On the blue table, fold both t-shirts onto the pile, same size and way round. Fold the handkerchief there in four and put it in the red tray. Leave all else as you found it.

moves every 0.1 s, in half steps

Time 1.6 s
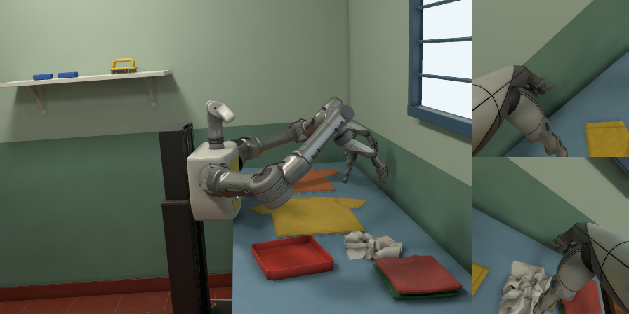C513 R601614628500600500599500485104t509490633i525612635m507613635r489613631e518600578 L628618740500600500401500515104t509510633i525388635m506387635r489387631e576604822

R498498502 L498498502
B497498502
B488492506
B476483512
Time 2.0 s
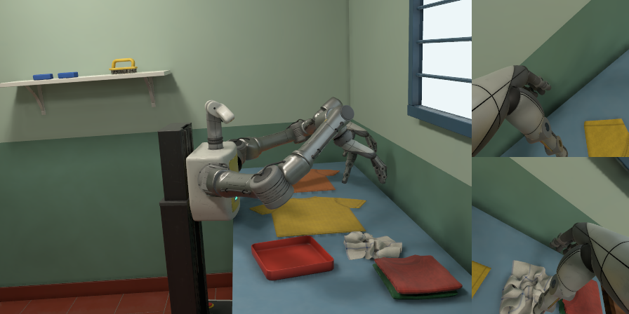C513 R600614629499600500599501486104t509490633i525612635m507613635r489613631e517600577 L626619741499600500401499514104t509510633i525388635m506387635r489387631e573604822

B465475518
B457469523
B453466526
B451464527
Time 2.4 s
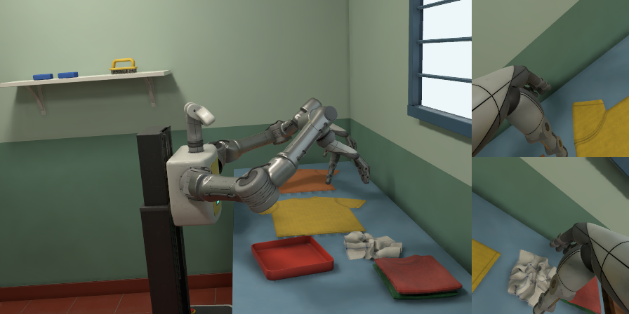C513 R584613627500600500600500493104t509490633i525612635m507613635r489613631e508600571 L602618742500600500400500507104t509510633i525388635m506387635r489387631e548604819

B452465526
B456468523
B463474519
B473480515
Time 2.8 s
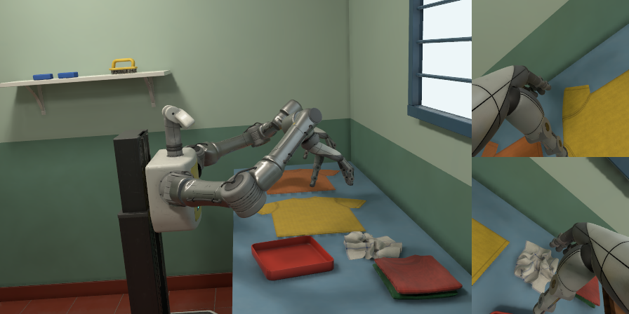C513 R571614625500600500600500500104t509490633i525612635m507613635r489613631e498600564 L582618740500600500400500500104t509510633i525388635m506387635r489387631e521604814

B485489509
hold
hold
hold
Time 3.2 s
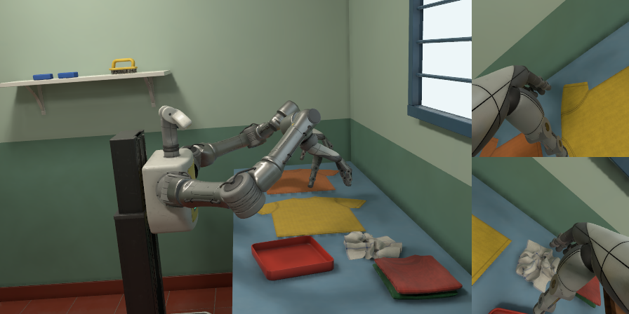C513 R571614625499600500600501501104t509490633i525612635m507613635r489613631e497600563 L580619741500600500400500499104t509510633i525388635m506387635r489387631e516604813

hold
hold
hold
hold
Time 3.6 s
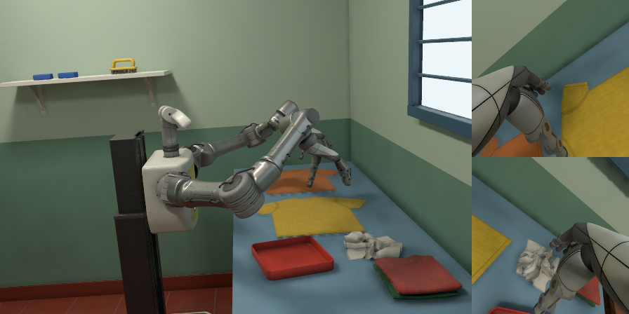C513 R570614625500600500600500501104t509490633i525612635m507613635r489613631e496600563 L579618740500600500400500499104t509510633i525388635m506387635r489387631e516604813

hold
hold
hold
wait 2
R498500502e502498500 L498500502e502500500
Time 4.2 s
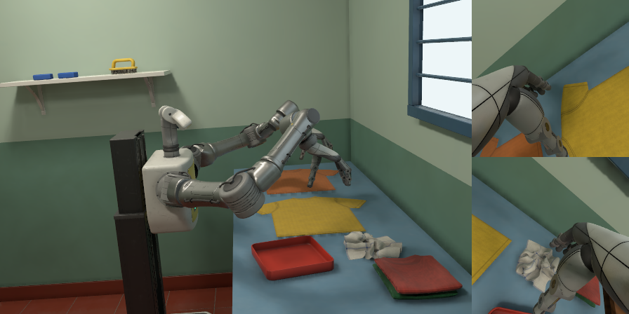C513 R570614625500600500600500501104t509490633i525612635m507613635r489613631e496600563 L580618740500600500400500499104t509510633i525388635m506387635r489387631e516604813

Re502496500 Le502498500
Re500494498 Le500496500
Re500492498 Le500494502
Re500488498 Le500492502
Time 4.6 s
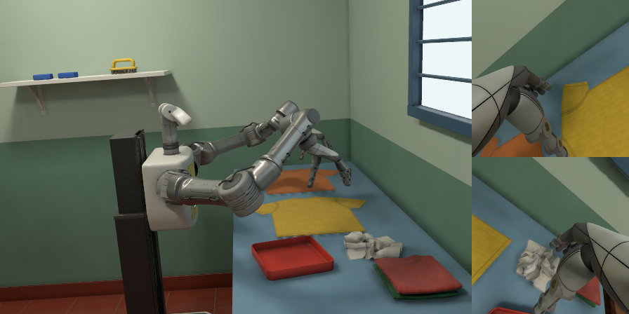C513 R570614625500600500600500501104t509490633i525612635m507613635r489613631e496598562 L580618740500600500400500499104t509510633i525388635m506387635r489387631e515603814

Re498488496 Le500490502
R498500500e498488496 Le500492502
Re498484496 Le500488502
Re496482496 L498500500e500488504
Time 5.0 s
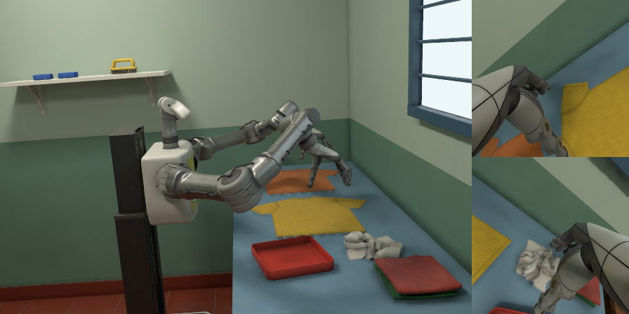C513 R570614625500600500600500501104t509490633i525612635m507613635r489613631e495595561 L580618740500600500400500499104t509510633i525388635m506387635r489387631e515600815

Re496482496 Le500488504
Re498482496 Le500488504
Re498478496 Le498484504
Re496476496 Le498482502
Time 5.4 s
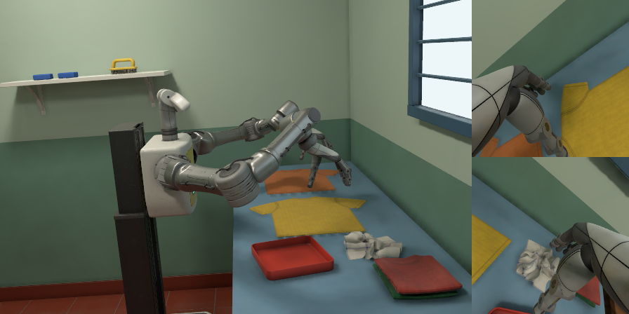C513 R570614625500600500600500501104t509490633i525612635m507613635r489613631e493590559 L580618740500600500400500499104t509510633i525388635m506387635r489387631e514596816

Re498480496 Le498486502
Re498480498 Le496486502
Re498476498 Le496482502
Re498474498 Le496484502
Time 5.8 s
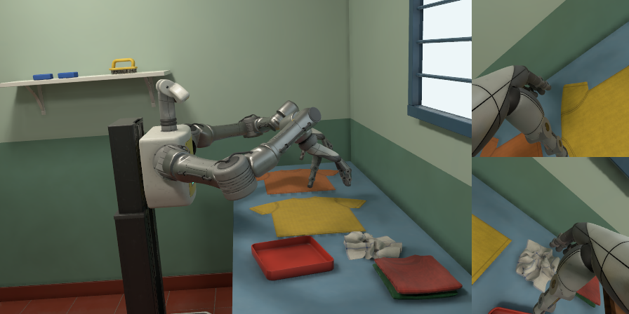C513 R570614625500600500600500501104t509490633i525612635m507613635r489613631e492585558 L580618740500600500400500499104t509510633i525388635m506387635r489387631e513592817

Re498476498 Le496484502
Re498476498 Le496482502
Re498476498 Le496482502
Re498476500 Le496484500
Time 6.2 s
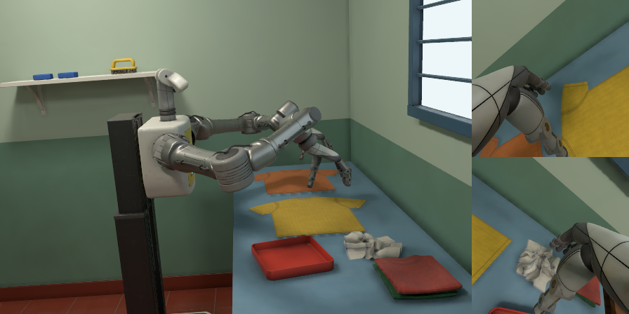C513 R570614625500600500600500501104t509490633i525612635m507613635r489613631e491579557 L580618740500600500400500499104t509510633i525388635m506387635r489387631e512588818

Re500478500 Le496484500
Re500476500 Le496482500
Re500478500 Le496484500
Re500480502 Le496486498
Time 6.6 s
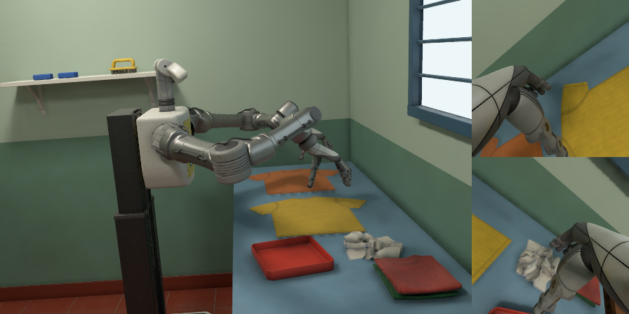C513 R570614625500600500600500501104t509490633i525612635m507613635r489613631e490573557 L580618740500600500400500499104t509510633i525388635m506387635r489387631e511584818

Re502484502 L498498502e496486498
Re502486502 Le496488498
Re502488502 Le498490498
R498496502e502488502 Le498490498
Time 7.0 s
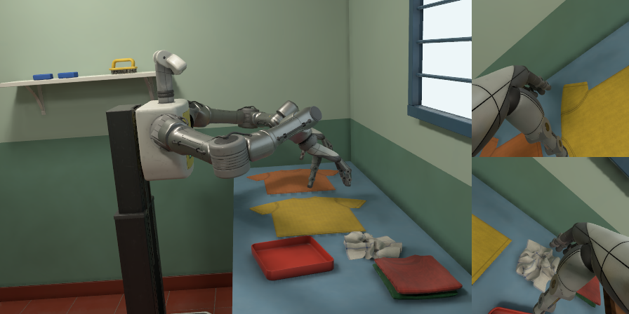C513 R570614625500600500600500501104t509490633i525612635m507613635r489613631e489569557 L580618740500600500400500499104t509510633i525388635m506387635r489387631e510581818

Re504488502 L498496502
Re502492502 Le500494498
hold
Re504498502 Le500494496
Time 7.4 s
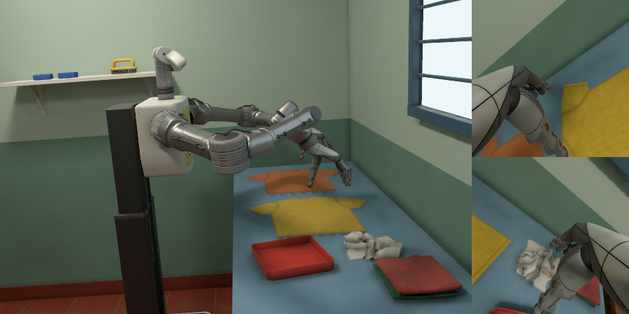C513 R570614625500600500600500501104t509490633i525612635m507613635r489613631e489567557 L580618740500600500400500499104t509510633i525388635m506387635r489387631e510580818

hold
hold
hold
hold
hold
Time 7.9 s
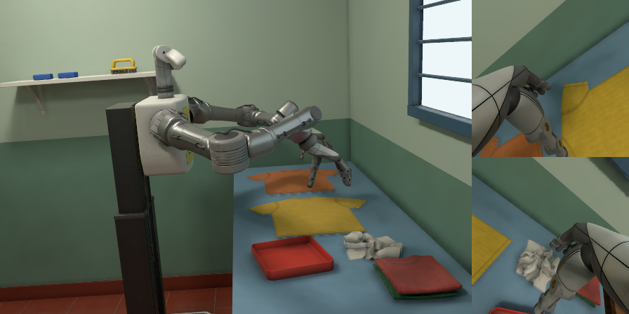C513 R570614625500600500600500501104t509490633i525612635m507613635r489613631e489567557 L580618740500600500400500499104t509510633i525388635m506387635r489387631e509579818

R496498504502502500500
R493502516510504503500
R488508531520506507500e508512506
R485514547531512514500e510514507
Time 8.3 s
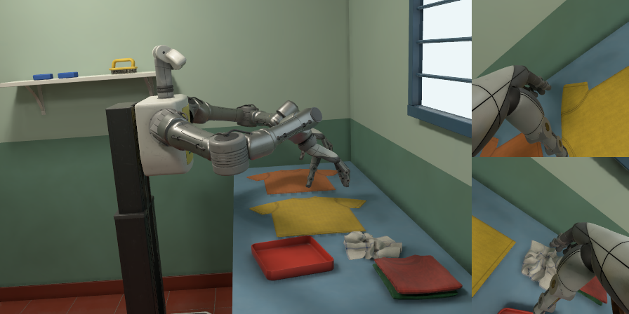C513 R569615628497600507600503498104t509490633i525612635m507613635r489613631e489568557 L580618740500600500400500499104t509510633i525388635m506387635r489387631e509579818

R480518561543518519500e512514509
R476516575553524525500e513520511
R473510585560530532500e513528513
R474504593568538538500e513534515
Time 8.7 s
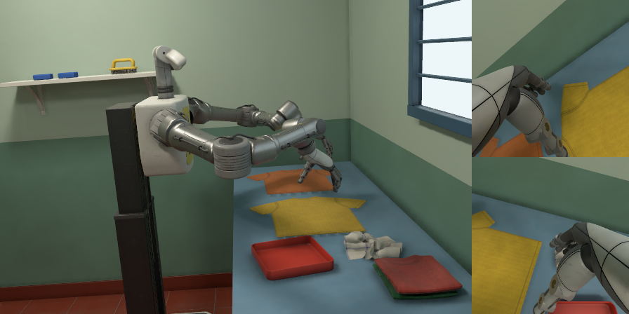C513 R564618645484589543596524486104t509490633i525612635m507613635r489613631e491572559 L580618740500600500400500499104t509510633i525388635m506387635r489387631e509580818

R478498597575546549500e513536515
R484490597579554559500e515538517
R497478592582560569500e515540519
R513468583586566577500e513544521
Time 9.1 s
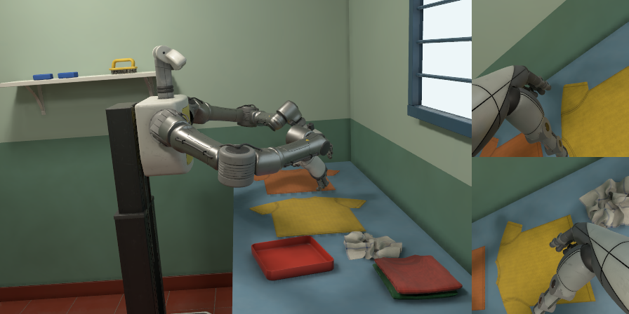C513 R560615667482542589568571480104t509490633i525612635m507613635r489613631e494579562 L580618740500600500400500499104t509510633i525388635m506387635r489387631e509580818

R532462570587572587500e513546523
R551460553586576597500e515546525
R572460536588580603500e515542525
R589462517590582606500e516536527
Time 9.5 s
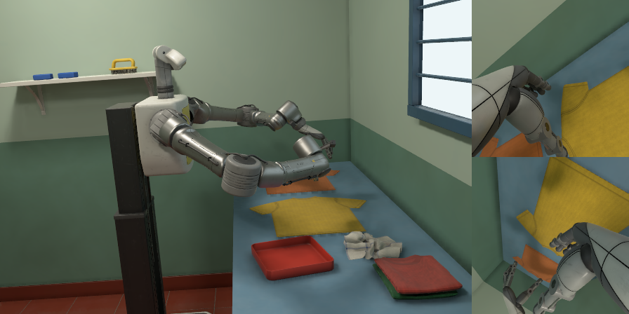C513 R573604679528484594501599517104t509490633i525612635m507613635r489613631e497587567 L580618740500600500400500499104t509510633i525388635m506387635r489387631e509580818

R602468500592582608500e518530527
R609478482592582610500e522524529
R608490468592582608500e524518529
R601506460592582606500
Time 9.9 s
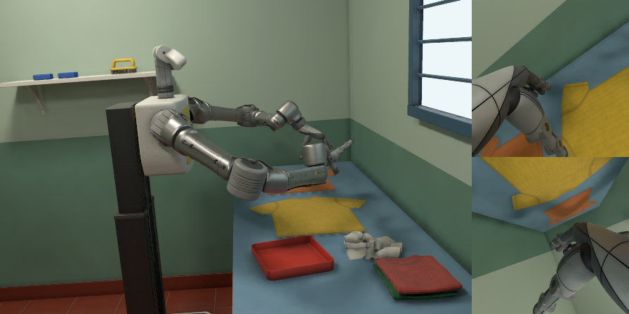C513 R599599675589486544467548581104t509490633i525612635m507613635r489613631e501591572 L580618741500600500400500499104t509510633i525388635m506387635r489387631e509579818

R585528455590582604500
R567546454586582597500
R547562459583580593500e526506532
R526574463577578587500e526502530
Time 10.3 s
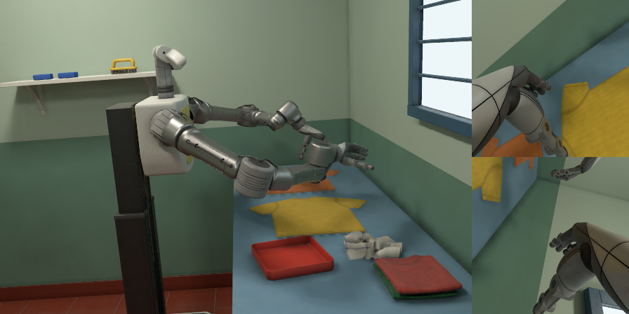C513 R614612664589545497515477596104t509490633i525612635m507613635r489613631e506592578 L580618741500600500400500499104t509510633i525388635m506387635r489387631e509579818

R506578470569578580500e526496528
R490580473560576574500e524498528
R479576481550572567500e522498527
R471570486541566559500e521498525
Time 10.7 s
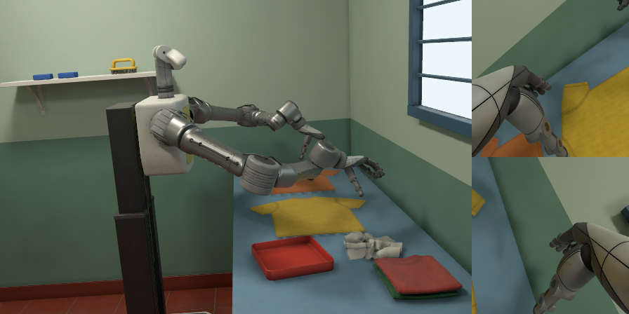C513 R612631658546588490576467556104t509490633i525612635m507613635r489613631e511591583 L580618741500600500400500499104t509510633i525388635m506387635r489387631e509579818

R465560488531562550500e521496523
R462550492523554543500e519496521
R464540494518546535500e517494519
R468530494512538529500e513496517
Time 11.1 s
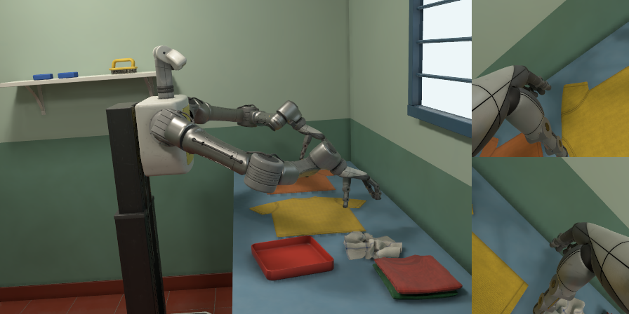C513 R604643656512599497598489516104t509490633i525612635m507613635r489613631e514590586 L580618741500600500400500499104t509510633i525388635m506387635r489387631e509579818

R474522494507528520500e511498515
R480514497503518514500e509498513
R488506499502510508500
R496500500500504502500
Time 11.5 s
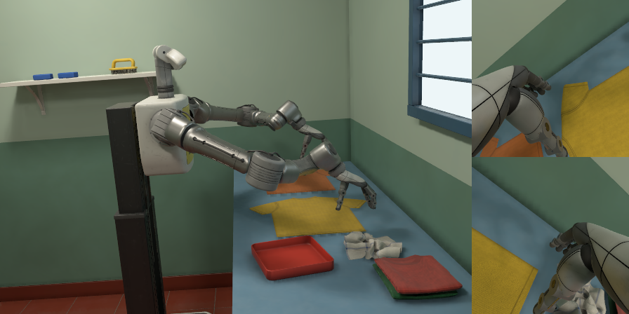C513 R600647655500600500600500500104t509490633i525612635m507613635r489613631e515590587 L580618741500600500400500499104t509510633i525388635m506387635r489387631e509579818

hold
hold
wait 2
R496496500
R496494500
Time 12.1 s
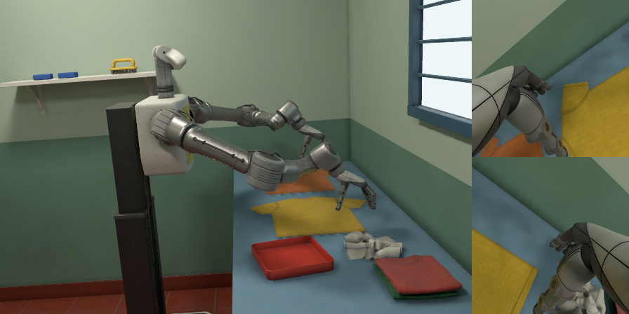C513 R600647655500600500600500500104t509490633i525612635m507613635r489613631e515590588 L580618741500600500400500499104t509510633i525388635m506387635r489387631e509579818

hold
hold
hold
Rt500502501i500497501m500497500r500497500 L506502498t500497501i500503501m500503500r500503500
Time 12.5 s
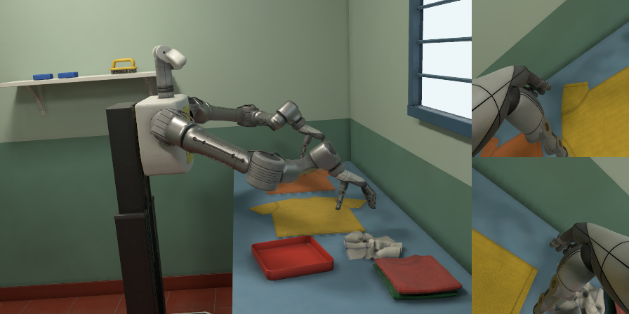C513 R599647655500600500600500500104t509490633i525612635m507613635r489613631e515590587 L580618741500600500400500499104t509510633i525388635m506387635r489387631e509579818

Rt501506501i500494501m500494500r500494500 L518506495t501494501i500506501m500506500r500506500
R498500500t501509500i500491500m500491500r500491500 L530512494t501491500i500509500m500509500r500509500
R500502500t502510500i500490500m500489500r500490500 L541516492t502490500i500510500m500511500r500510500
R500502500t502510500i500491499m500489500r500489500 L549522491t502491499i500509499m500511500r500511500
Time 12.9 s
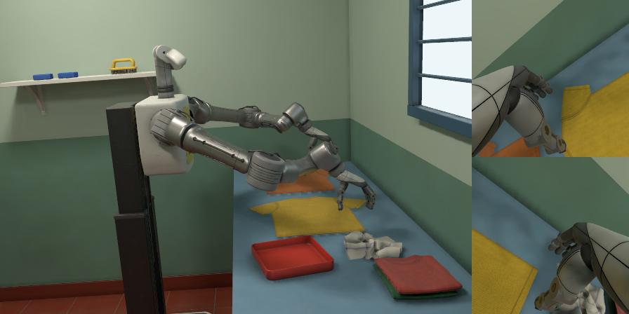C513 R600647655500600500600500500085t510501634i525601636m506602635r489602631e515590588 L587621739499600500400499499084t510499634i525399636m506398635r489398631e512581815

R500504502t502510500i500491500m500489500r500489500 L553526491t502490500i500510500m500511500r500511500
R500506502t502511500i500490500m500489500r500489500 L553530491t502490500i500510500m500511500r500511500
R500506502t502511500i500489500m500489500r500489500 L551532491t502489500i500511500m500511500r500511500
R500506500t502511500i500489500m500489500r500489500 L547534491t502489500i500511500m500511500r500511500
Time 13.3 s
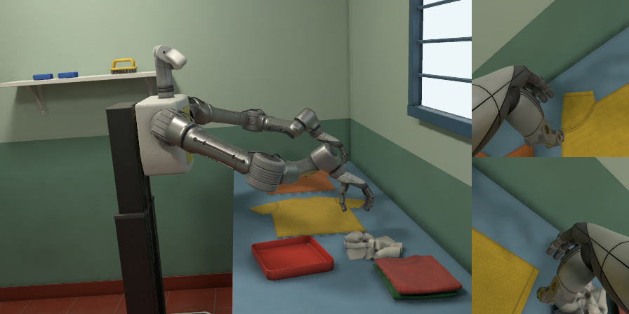C513 R600649656500600500600500500059t512513634i525588636m506588635r489589631e515591588 L599628738499600500400499499059t512487634i525412635m506412635r489411631e516584808

R500508500t502511500i500489500m500489500r500489500 L545536491t502490500i500510500m500506500r500510500
R500510502t502509500i500489500m500489500r500489500 L543538491t500490499i500505499m500503499r500505500e516514465
R500510502t501507500i500495500m500495500r500495500 L541540492t500502500i500501500m500501500r500501500
R500512502t500502500i500496500m500496500r500496500 L537540492t500501500i500502500m500504500r500501500
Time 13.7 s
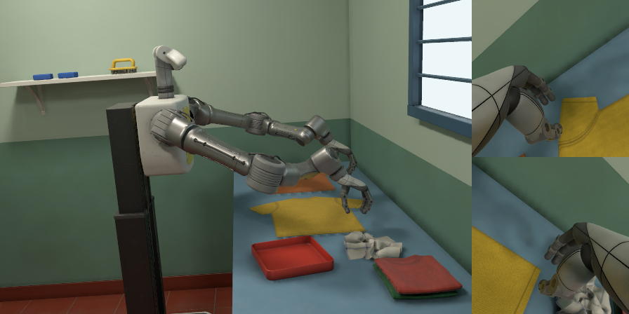C513 R601651656500600500600500500037t514524634i525577636m506577635r489578631e515593589 L609637736499600500400499499046t514480633i525418635m506417635r489418631e519587801

R500512502t500502500 L532542494t500500501i500501500m500500501
R498512502t500501500i500497500 L530544494t501481497i499510498m500504499
R498512500500500500500t500509498i500493498m500496499 L528544494t500500501i500501500m500501500r500501500
R498514500t500501500i500499500m501500500 L526546494t500498500i500501501m500502500
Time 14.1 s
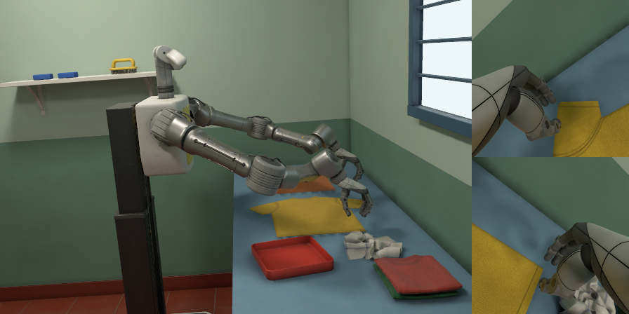C513 R601654656500600500600500500029t515528633i525572635m506574635r489576631e515594590 L616647734499600500400499500035t515473633i524424635m506420635r489419631e521591794

R500516502i500502500m500501500 L524550493t499508501i501496501
R500518502i500504501 L518548495
R498516502 L512544497
R498512502 L508534498i500499500
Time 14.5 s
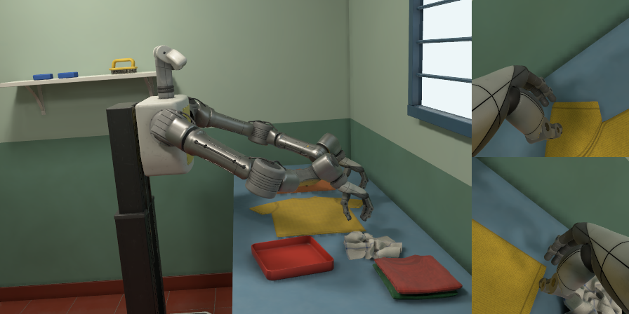C513 R601658656500600500600500500034t515526634i525576635m506576635r489576631e514597591 L620657733499600500400499499041t514478634i525421635m506420635r489420631e522596787

R498508502 L504522496500502498500
L502508500
hold
L498498500
R498498500
hold
